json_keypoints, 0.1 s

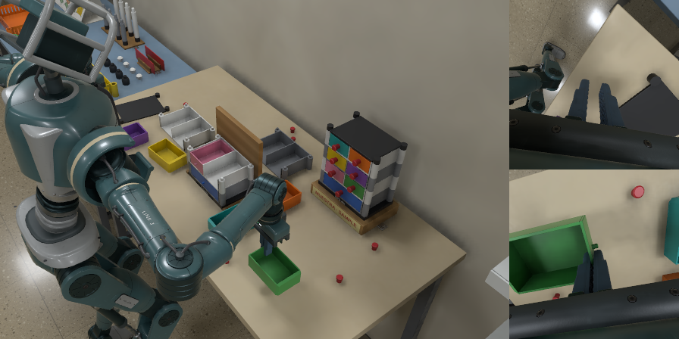R 316 -447 96, 0 0 -100, 0 100 0, 2. L 233 428 61, -1 0 -100, 93 37 -1, 16. Base. Camera -220 -1079 1088, 46 59 -66, 80 -60 2
{"right": {"points": [316.6, -447.9, 215.9, 316.1, -458.4, 95.9, 316.2, -436.2, 96.0]}, "left": {"points": [234.5, 428.4, 181.1, 249.9, 434.6, 60.9, 216.2, 421.1, 61.4]}, "base": [0.0, 0.0, 0.000]}

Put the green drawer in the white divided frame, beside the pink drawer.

{"right": {"points": [332.1, -421.8, 245.9, 331.7, -432.2, 125.9, 330.6, -412.1, 125.9]}, "left": {"points": [234.6, 428.5, 180.9, 250.0, 434.7, 60.7, 216.4, 421.3, 61.2]}, "base": [0.0, 0.1, 0.000]}
